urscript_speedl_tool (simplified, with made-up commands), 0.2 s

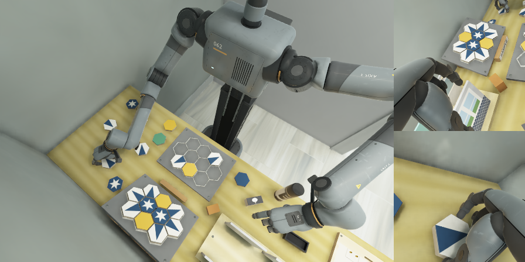R -424 922 303, -1 100 0, -98 -1 -20, 43, tips 17 4 121, 27 84 118, 6 44 75, -13 40 67. L 262 678 34, -5 100 1, 97 5 23, 53, tips 17 0 124, 28 -94 125, 6 -44 75, -13 -40 67. Base. Camera 1845, 3 89 46, 100 -3 0

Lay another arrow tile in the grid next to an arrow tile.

right: speedl(in_tool([-0.002, 0.001, 0.001, 0.00, 0.00, 0.00]), a=5)
right: rq_move(184)
right: set_thumb([-0.003, 0.003, 0.011])
right: set_index([-0.001, -0.009, 0.000])
right: set_middle([0.000, 0.000, 0.000])
right: set_ring([0.000, 0.000, 0.000])
left: speedl(in_tool([0.000, 0.000, 0.000, 0.00, 0.00, 0.00]), a=5)
left: rq_move(116)
left: set_thumb([0.000, 0.000, 0.000])
left: set_index([0.000, 0.000, 0.000])
left: set_middle([0.000, 0.000, 0.000])
left: set_ring([0.000, 0.000, 0.000])
set_base([0.000, 0.000, 0.00])
